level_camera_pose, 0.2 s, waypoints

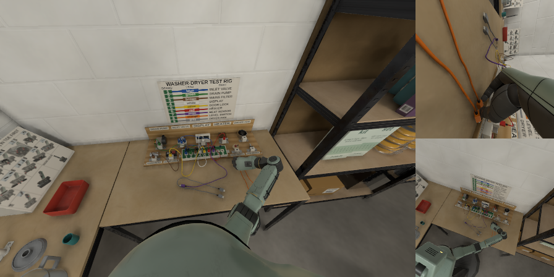R 203 786 540, -13 69 71, -98 -1 -18, 3, tips 12 40 148, 21 72 150, 7 53 90, -13 48 79. Base. Head -17 46. Camera 1627, 0 72 70, 100 0 0
R551697385487569571402499482003t500500500i500500500m500500500r500500500 B500500500 E500500

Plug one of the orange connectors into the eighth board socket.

R551698385486570571402498482000t508505501i501494500
